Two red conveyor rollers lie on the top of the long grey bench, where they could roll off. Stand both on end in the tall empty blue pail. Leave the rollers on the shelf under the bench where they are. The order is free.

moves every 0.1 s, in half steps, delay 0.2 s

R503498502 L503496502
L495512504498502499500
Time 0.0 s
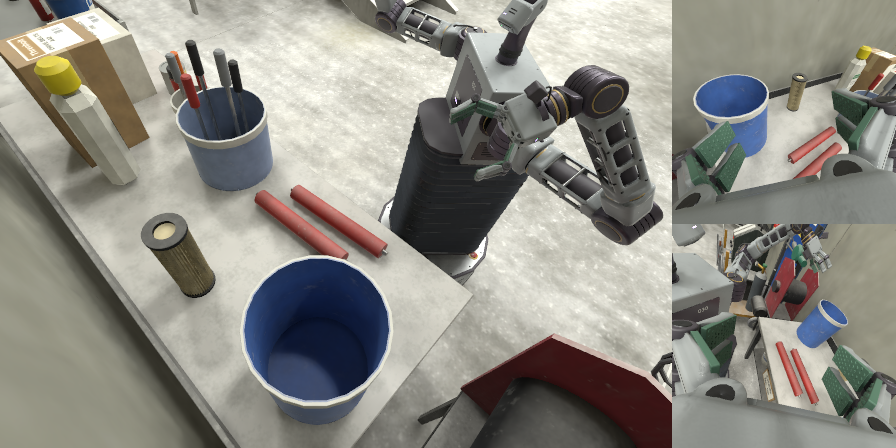C555 R551604535521542412408479468112e565666630 L563611374411544484466463586112e680661373

L480536509497506498500
L466562512495512497500
L458582513493518493500
L452590515490522493500
L449594517490526493500
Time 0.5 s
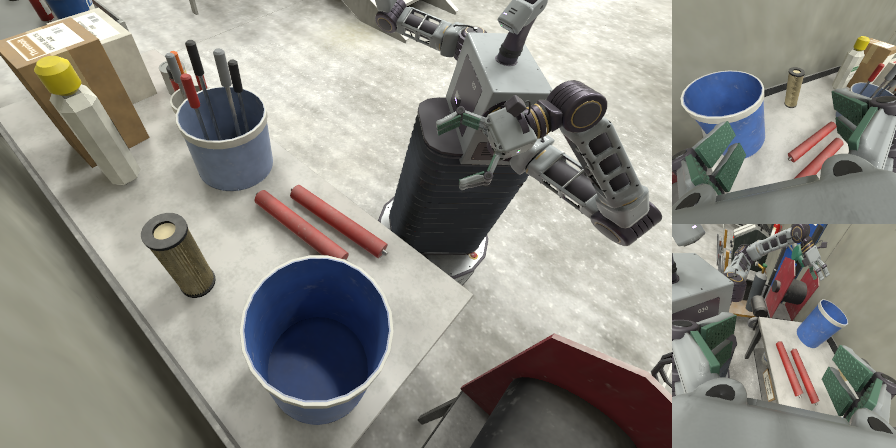C555 R551604535521542412408479468112e565666630 L557621375411545489471466589112e681663373

L451594516490526493500
L451596516488528492500e487512491
L451594516488530492500e483514486
L451594516487532494500e478506486
L454592516488532497500e475504484
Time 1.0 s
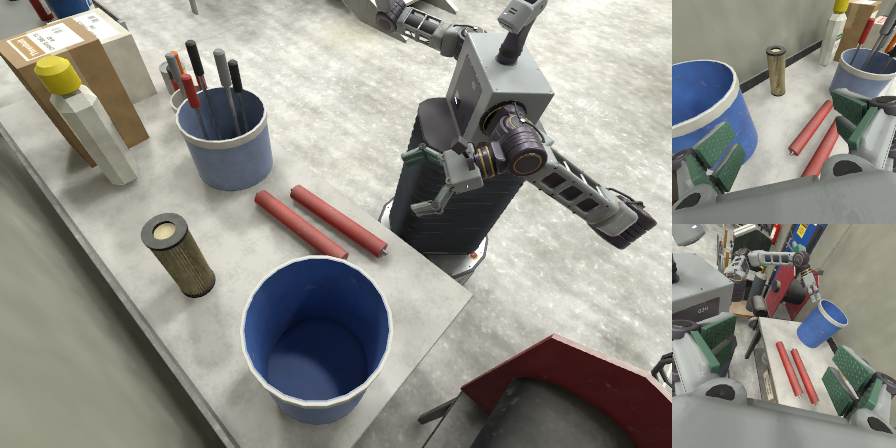C555 R551604535521542412408479468112e565666630 L543647379414551505492477597112e682667373

L453594517488532497500e467504481
Re498502499 L453594517489532498500e463506481
L455594518489532498478e455504481
L456594517488532500500e455504481
R502498504 L458596518490532501500e451504480
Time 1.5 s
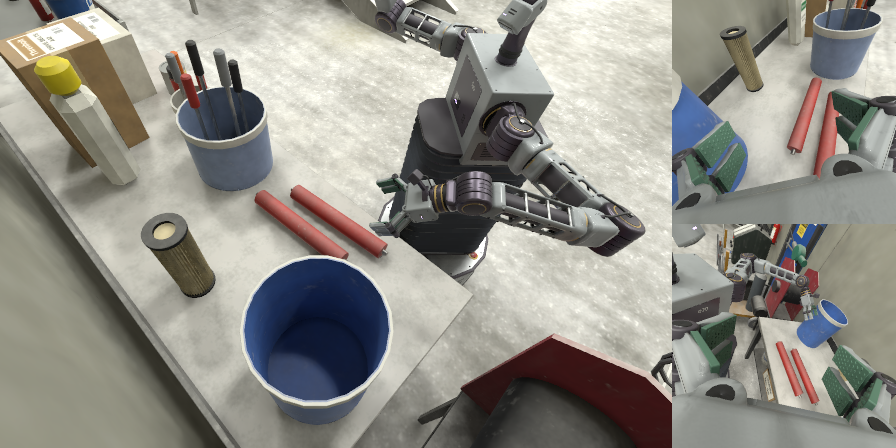C555 R551604535521542412408479468112e565666630 L529676384421555527524488596112e672669368

L458594521492532502500e448504481
L458594521492530502500e441504481
L461594520493528503500e437504483
L464598522493526503500e436504485
L467592522493522503500e439500487
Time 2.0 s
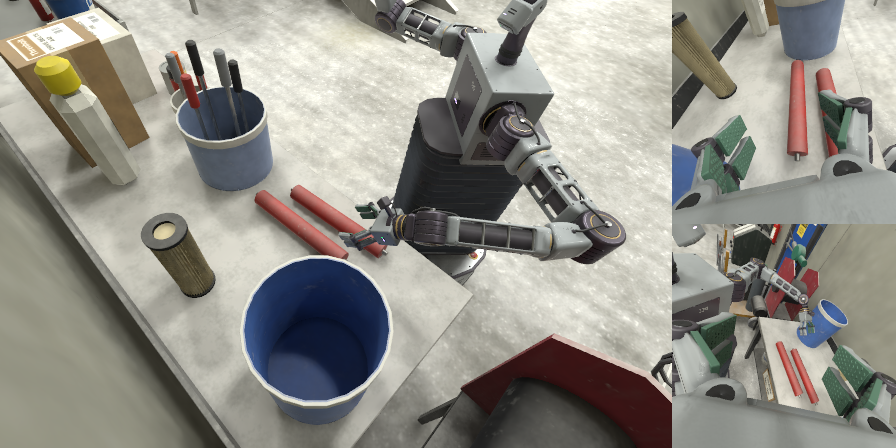C555 R551604535521543412408479468112e565666630 L517703389431557545551495586090e658671363

L474586521495520504500e444500490
L479564517498514503500e454502494
L486548515496510502500
L493528510
hold
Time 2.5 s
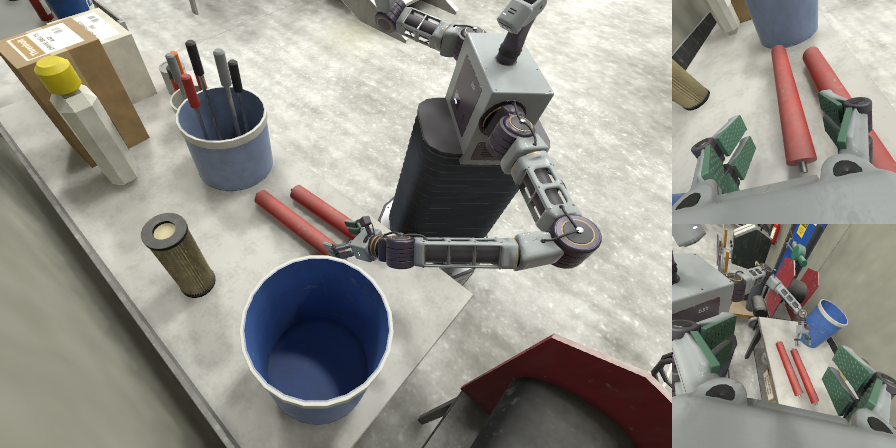C555 R551604535521543412408479468112e565666630 L510724393438557553565500576090e645671361

L502496501500500500500
hold
L501496503
L496522509
L488562518
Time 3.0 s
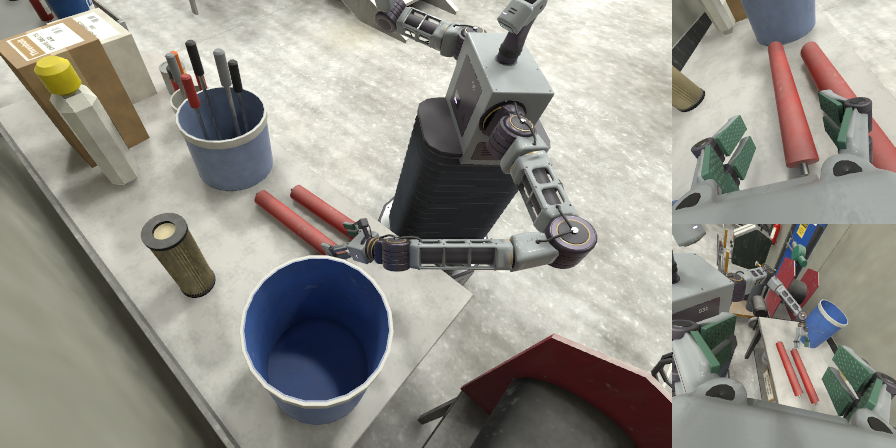C555 R551604535521542412408479468112e565666630 L510726394438557554566500576090e645671361

L483584522
L481580521
L484564518
L489550514
L493530510
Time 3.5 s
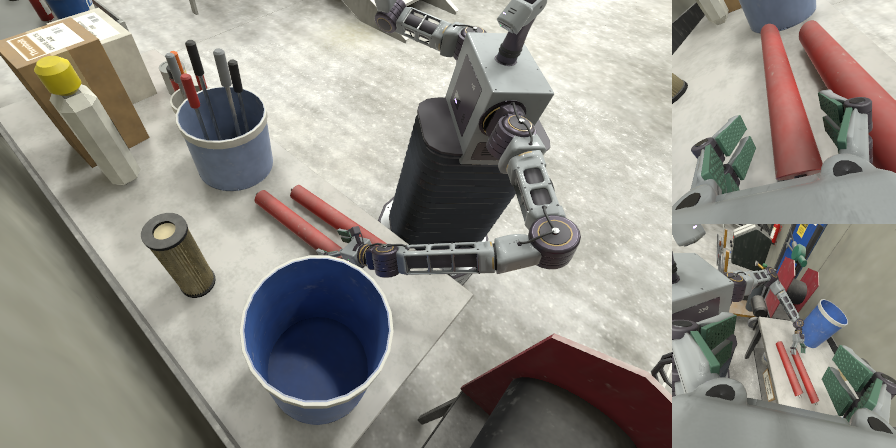C555 R551604535521543412408479468112e565666630 L505745398438557554566500575090e634671361

hold
hold
L503496499500500500460
L502496501500500500460
L502496501500500500460
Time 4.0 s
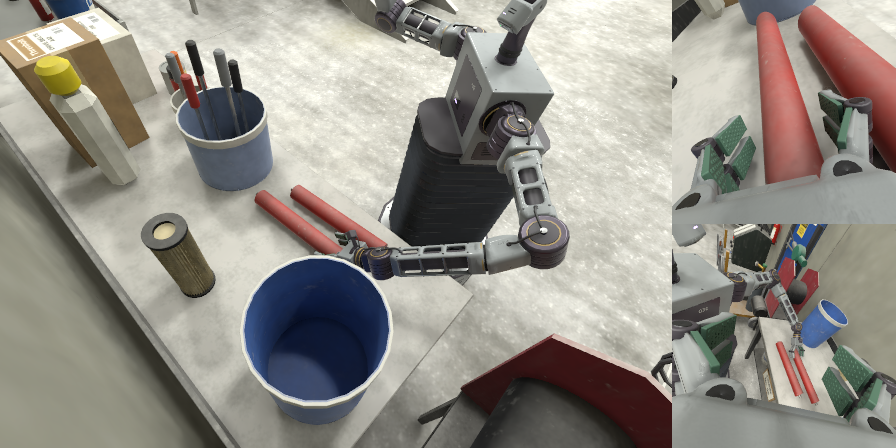C555 R551604535521542412408479468112e565666630 L504749399438557554566500575087e631671361

L502496501500500500460
L502496501500500500460
L502496501500500500490
L502496501499500502490
L502496501499500502490
hold
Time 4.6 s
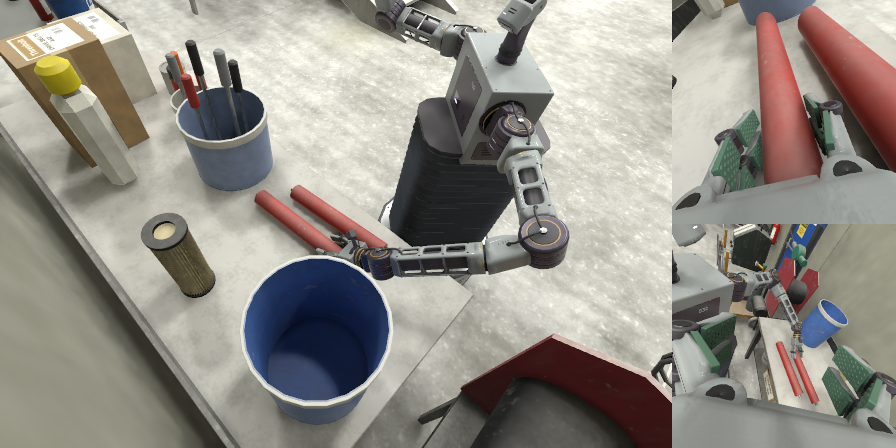C555 R551604535521542412408479468112e565666630 L504749399438557554566500575060e631671361

hold
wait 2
L501474503500500500500
L498450503
L497420505502500501500
L498398506504498500500
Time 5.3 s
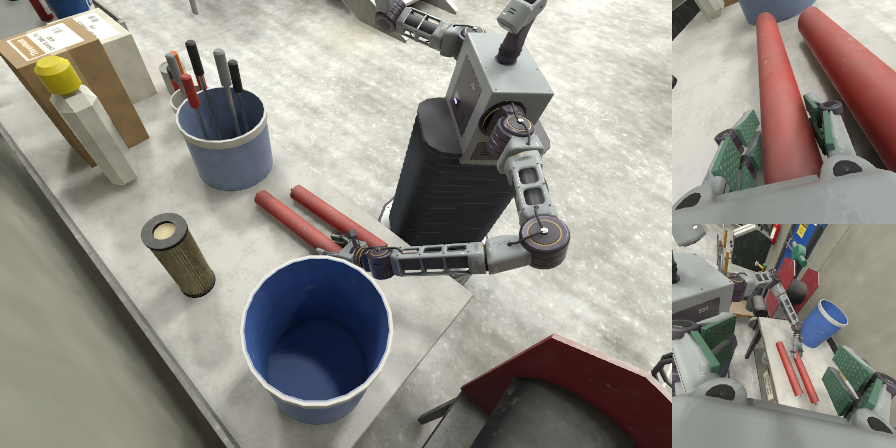C555 R551604535521543412408479468112e565666630 L504747399439558554566500575060e631671361

L500384507
L497378508504498500500
L496378509504498500500e506500502
L495376508504498500500e499500502
L493378510504496500500e494500501
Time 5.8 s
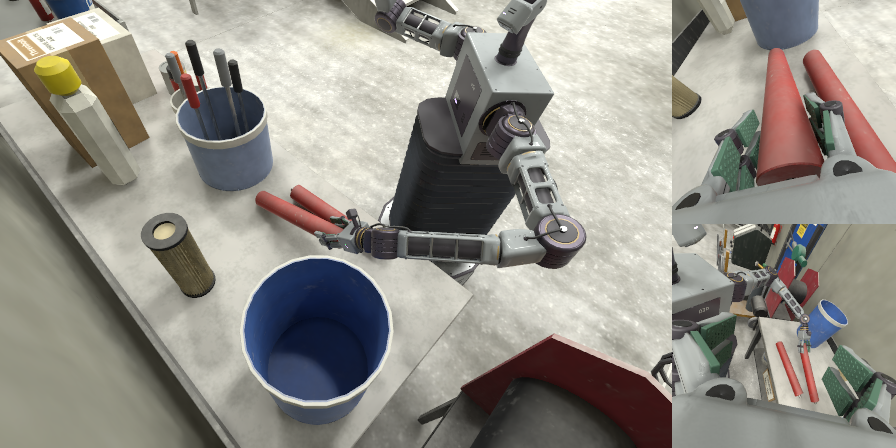C555 R551604535521542412408479468112e565666630 L503718401439559554564497577060e638670360

L491376513504494500500
L485380519504492500500
L478384526504492500500
L467390536503490502500
L457398544501490503500
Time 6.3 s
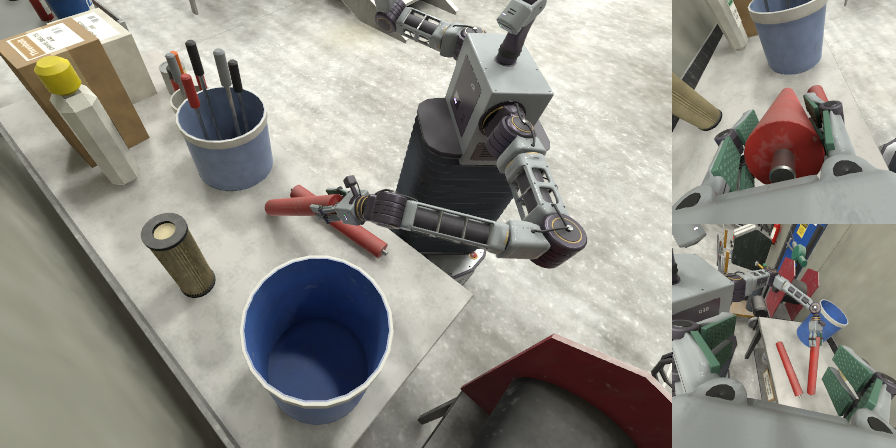C555 R551604535521542412408479468112e565666630 L498688404437559551560494580060e634668360

L445412555501490503500
L436424561500492504500
L438420560500492507500e421466518
L450406548500492507500e432462520
L472386525499490509500e449458520
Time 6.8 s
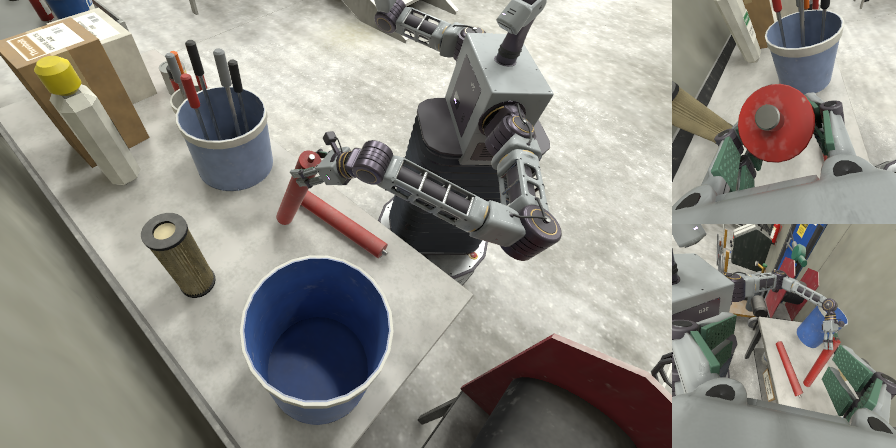C555 R551604535521543412408479468112e565666630 L483668418433560545553495585060e614661363

L491378499498488511500
L504380472498484511500
L513388454500478507500
L514392445501472506500
L515392443503470507500
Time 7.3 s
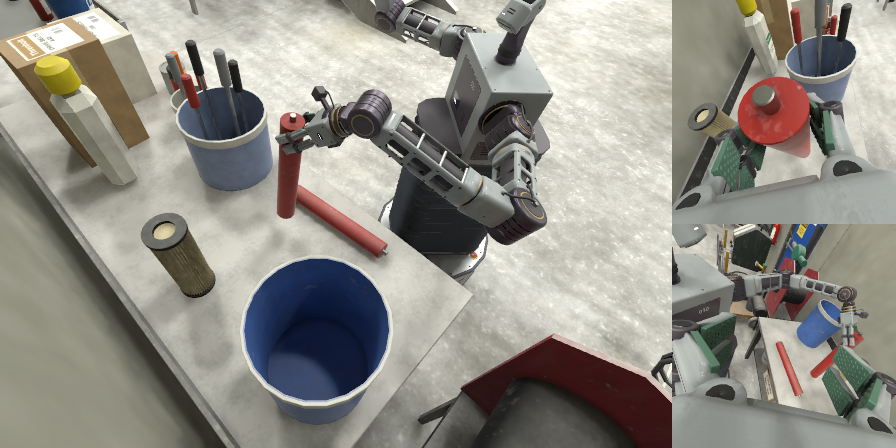C555 R551604535521542412408479468112e565666630 L479640415426558533541500591060e607653367

L515392443502468508500
L517394444502468511500e497472508
L517392444502468511500e495468511
L518392443502468511500e493464515
L517394444500470512500e489462517
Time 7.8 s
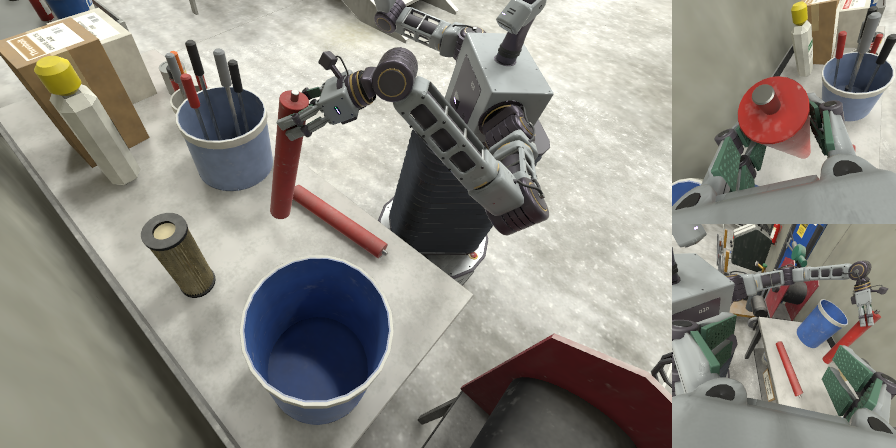C555 R551604535521542412408479468112e565666630 L482614399417555511513500599060e606645369

L517392444499468513500e487458520
L517390444500468514500
L516394446501468513500
L515394443500468512500
L516396442497468512500
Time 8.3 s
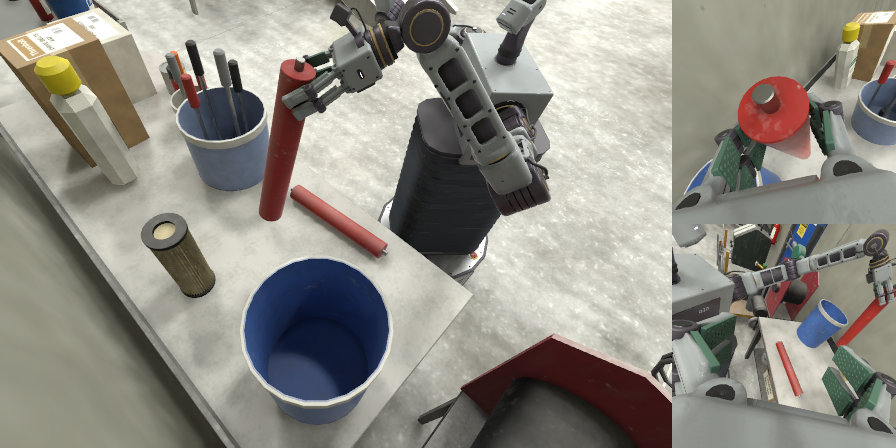C555 R551604535521543412408479468112e565666630 L486588383414549486484500599060e602633375

L522404433497470512500
L528414423497468512500
L535432413496468509500
L540448405495468508500e507476514
L544468400496468507500e511488505
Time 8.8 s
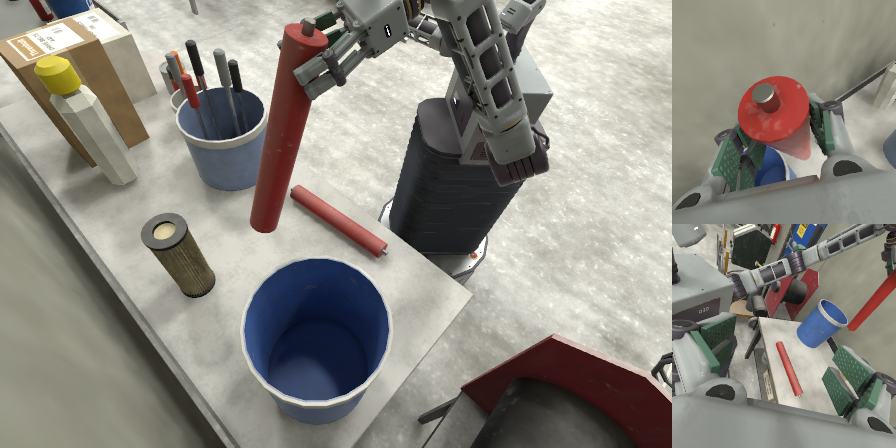C555 R551604535521542412408479468112e565666630 L491566363419544461456500590060e599621384

L546480399497468508500e508498498
L546490396498468506500e507500497
L545492398497470505500e506498499
L543490411495480504500
L539492425
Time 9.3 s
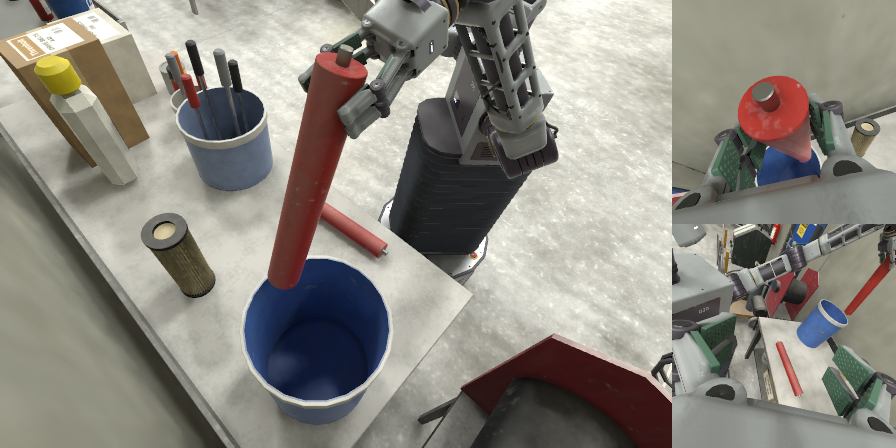C555 R551604535521543412408479468112e565666630 L503563334433542439432500573060e602617385

L532490440498498503500
L524490456
L513488480
hold
L502490508
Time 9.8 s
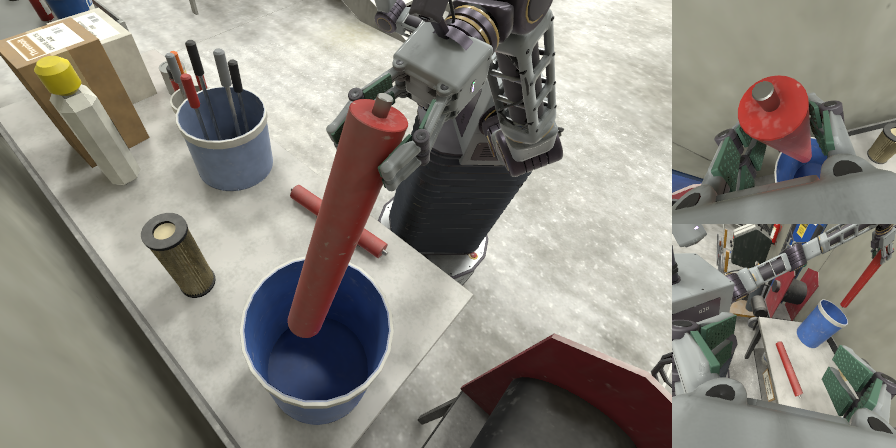C555 R551604535521543412408479468112e565666630 L510563318436543436429499571060e603616385

hold
L504490505495500504500
L505490503
L505490503495500504500
L506490506
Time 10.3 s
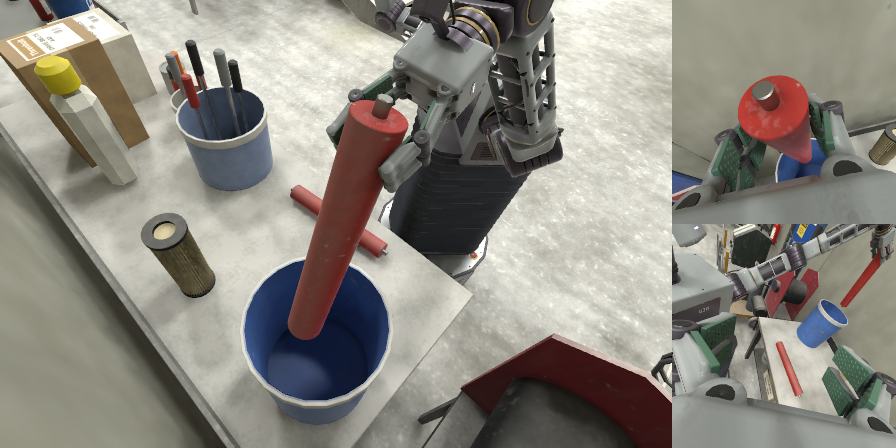C555 R551604535521543412408479468112e565666630 L510563318436542436429500571060e603617385

L505490508495500504500
hold
hold
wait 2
L505486508
L506484509
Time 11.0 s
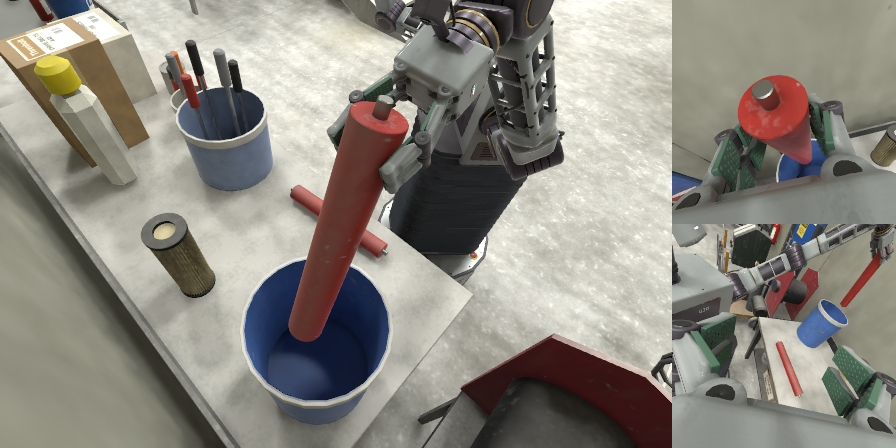C555 R551604535521543412408479468112e565666630 L510563318436541435429500571060e604618384

L508482510
L507486507497500505500
hold
hold
hold
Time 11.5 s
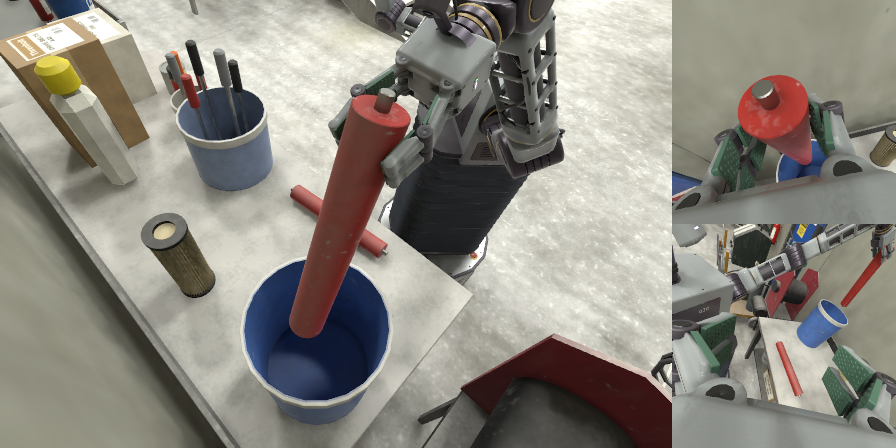C555 R551604535521542412408479468112e565666630 L510562319435541435429500571060e604617384

L498512499
L492536495
L483566482499500502500
L477582476500500500500
L476592475502500497500
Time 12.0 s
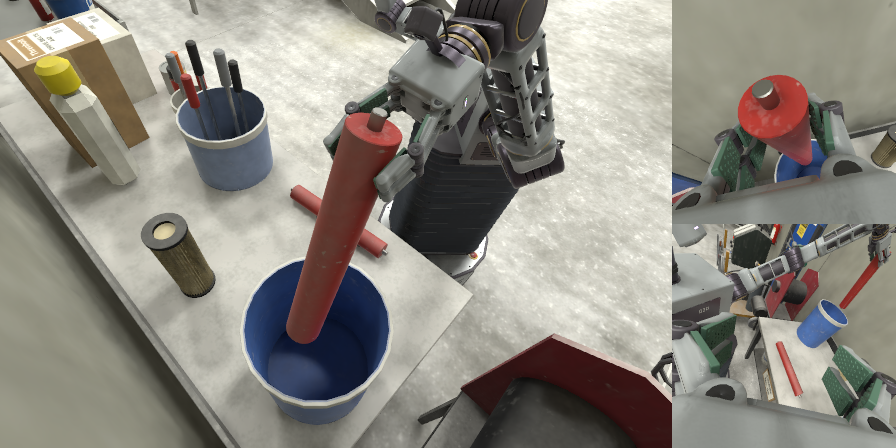C555 R551604535521542412408479468112e565666630 L507571317435541435429500571060e605624379

L476588478504500493500
L479588481508500491500
L479586484508500491500
L480588483508500491500
L481590481509500489500e489516495
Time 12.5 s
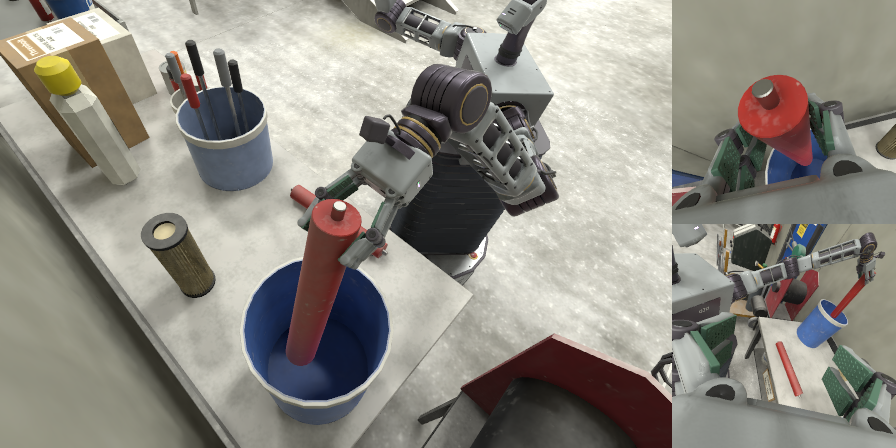C555 R551604535521542412408479468112e565666630 L500598309439550439429500570060e606636372

L485592483509500489500e489514495
L489592488509500489500e491522492
L492594490507500493500e496530488
L493592493505500496500e503532485
L498596496502500497500e510538480
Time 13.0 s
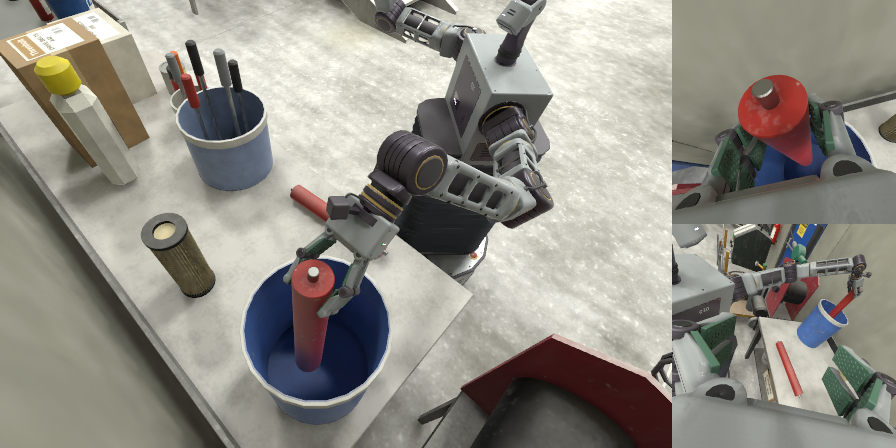C555 R551604535521543412408479468112e565666630 L494625304444561444429500570060e606643370

L498592499e515534481
L502588501
L503580502
L505566503
L506554506
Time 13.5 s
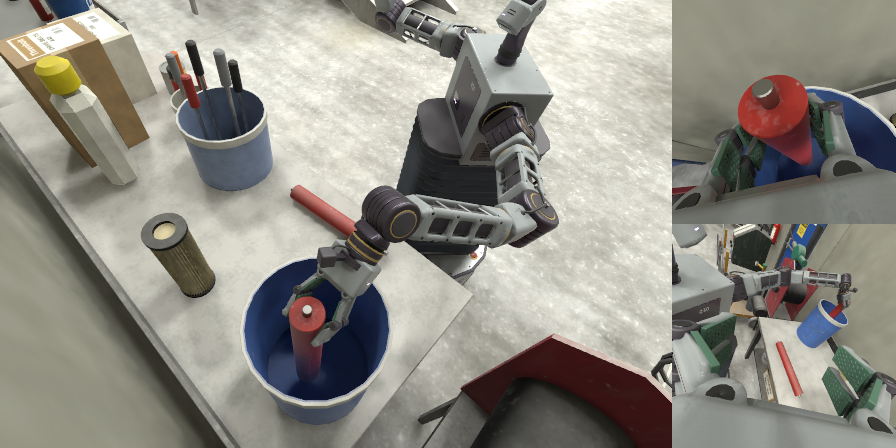C555 R551604535521543412408479468112e565667630 L493652302445562445429500570060e614655364

L506540506
L502528501
L486512484
L467502469
L457496460
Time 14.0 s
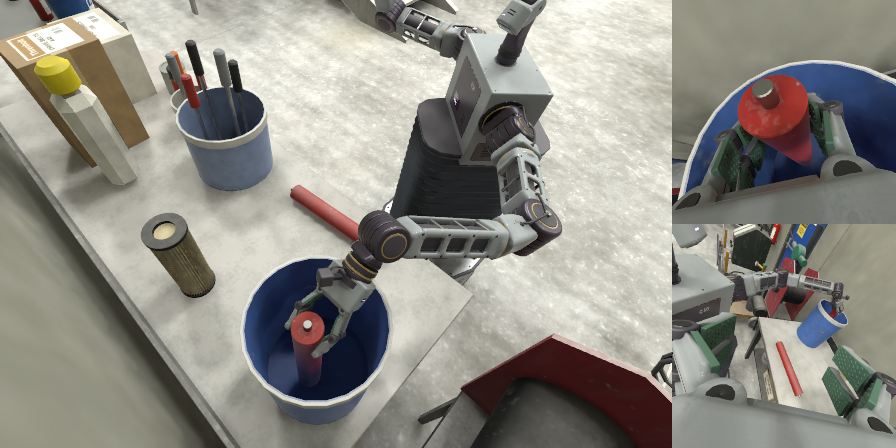C555 R551604535521543412408479468112e565667630 L492664302445563445429500571060e616659363

L460496462
L478496479
L495496492
hold
hold
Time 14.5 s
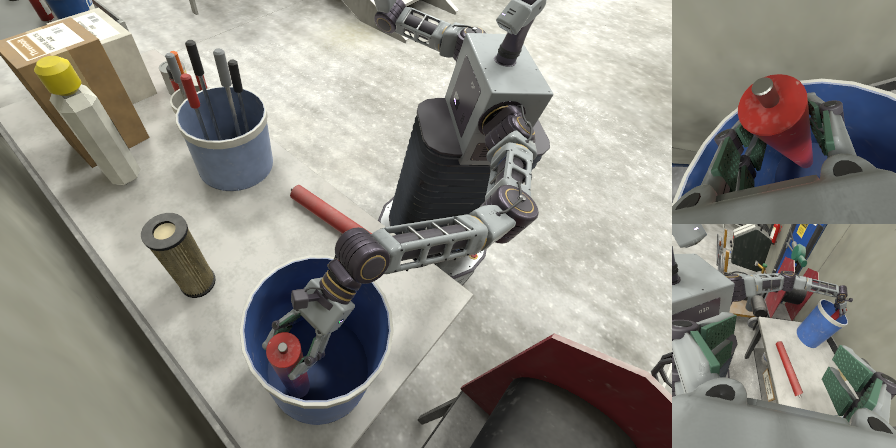C555 R551604536521542412408479468112e565667630 L483665293446564445429500571060e603654368

L502500501501500498520
hold
hold
hold
L508494503
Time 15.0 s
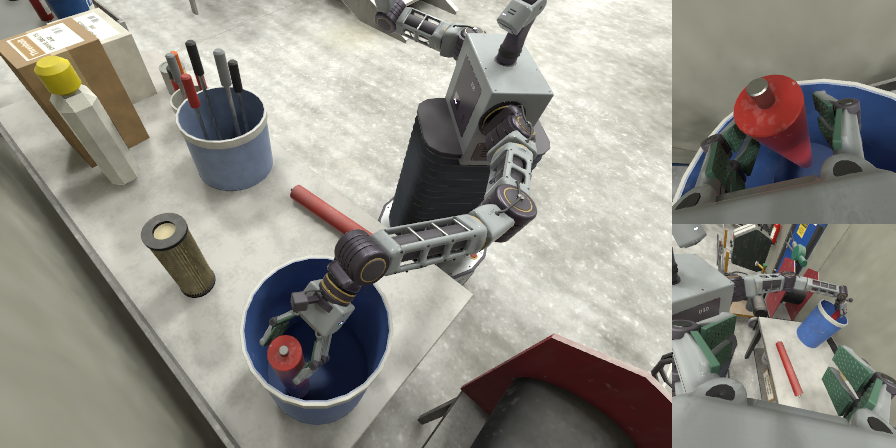C555 R551604535521542412408479468112e565666630 L483665293446565446429499571080e602653369

L518478516
L533458533
L548438550499504502500
L559428560500506500500
L564428567500512500500
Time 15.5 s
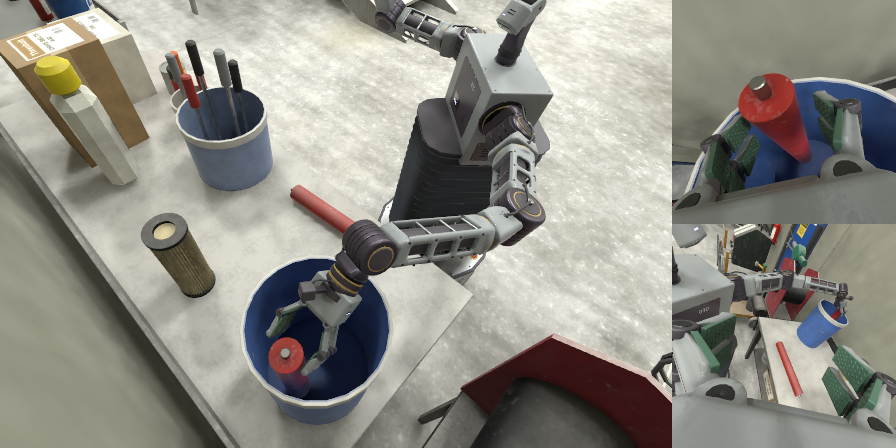C555 R551604535521542412408479468112e565666630 L489659299445564446430500571080e610655366

L563436572500518500510
L564448577500524500500
L565458583500526500500
L567474588500528500500
L564490592500530500500
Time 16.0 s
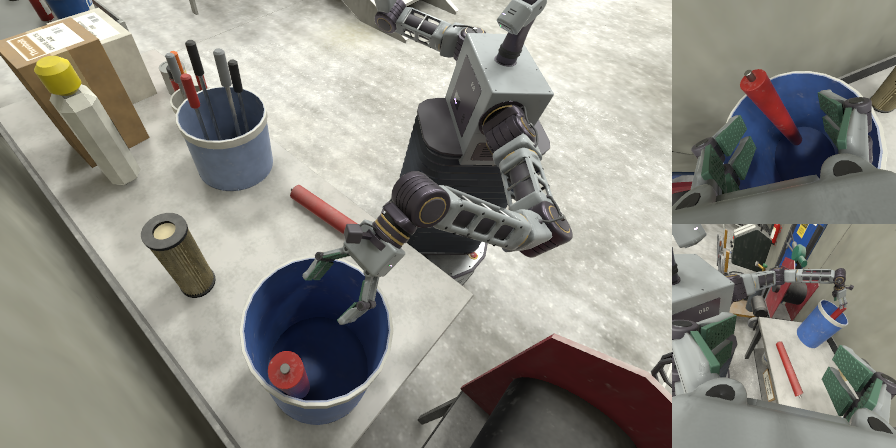C555 R551604535521542412408479468112e565667630 L505644318436563456443500582090e626661361

L562508595500530500500
L561520597500532500500e558552502
L556534594500534500500e559558505
L554542590500536500500e558560509
L552552589500536500500e558558514
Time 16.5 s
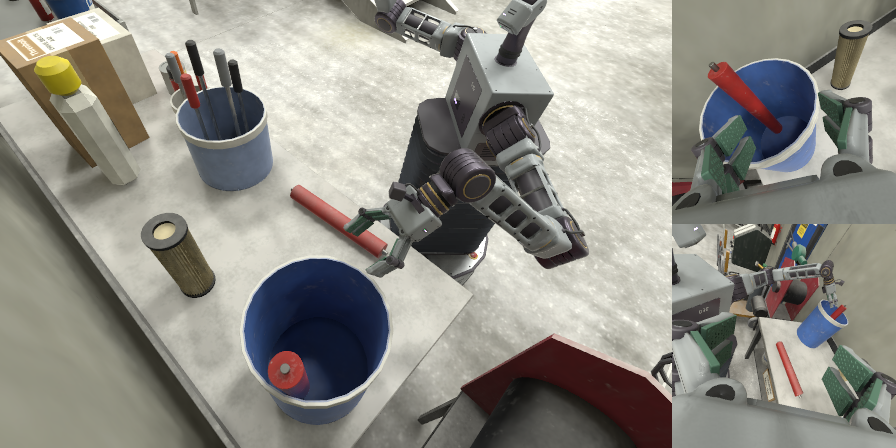C555 R551604535521542412408479468112e565667630 L519646340427562472464500593090e639671361

L549558586502536501500e557560518
L544564586502538501500e557560523
L542566582502538501500e552556526
L542572579502538501500e551556531
L541576577502538501500e552552534
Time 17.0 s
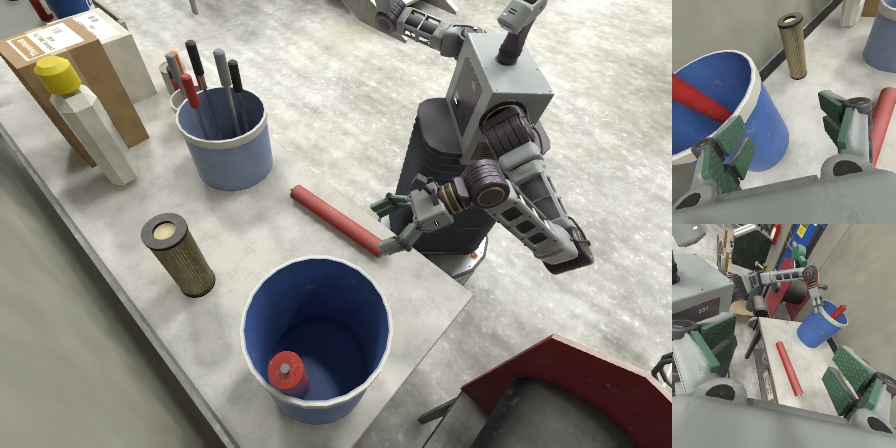C555 R551604535521542412408479468112e565666630 L533664364420560499499501600090e658691366

L536576573502536501500e547550535
L534580572500536500500e543548537
L531584570500534500500e540544538
L530588567502534501500e539540539
L526588562502532501500e535534537
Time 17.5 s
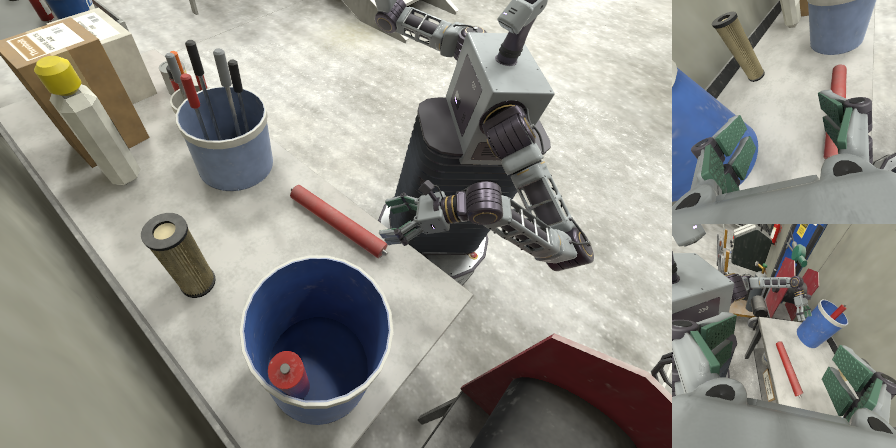C555 R551604535521542412408479468112e565666630 L542685383423559524530501595090e671705377

L521590559502530501500e532522532
L514594556502528501500e539490518
L508594550502526501500e538458501
L503588543500522500500e524440485
L498578532500518500500e506452480
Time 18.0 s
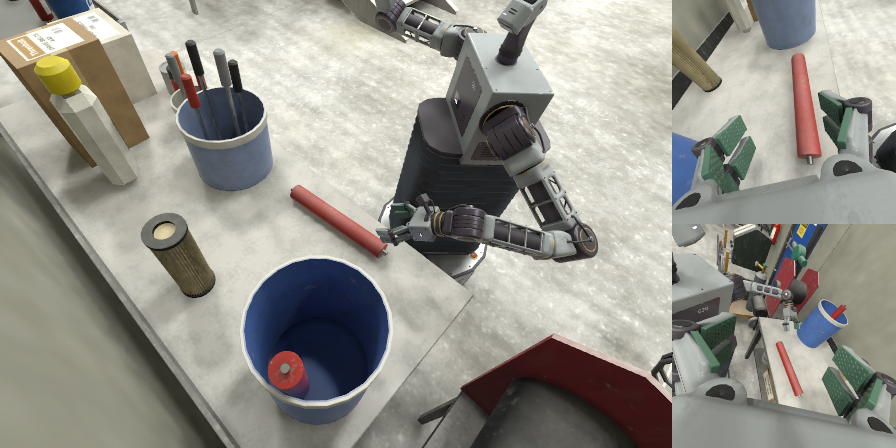C555 R551604535521542412408479468112e565666630 L546710398431557544554500584090e682706384

L493562522500514500500e491464477
L493544515500508500500e488468478
L497522508500504500500e493478486
hold
hold
